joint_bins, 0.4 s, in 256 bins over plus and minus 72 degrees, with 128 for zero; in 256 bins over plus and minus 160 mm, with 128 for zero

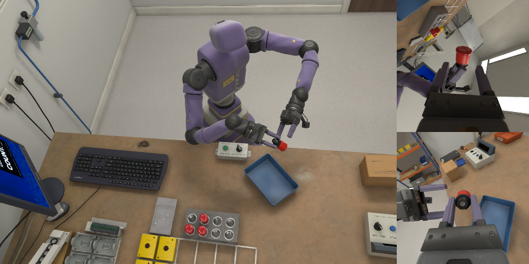R joints 49 37 -24 120 -137 63 28, 479 -95 244, 82 48 -31, 44 -88 -17, 29. L joints 98 38 -97 97 -46 5 91, 474 -43 235, 45 -88 -18, 70 22 68, 52. Torso joints 292. Camera 898 -565 1421, -47 20 -86, 59 80 -14

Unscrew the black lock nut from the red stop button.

128 128 128 128 128 128 128 1 126 114 129 114 129 128 127 180 128
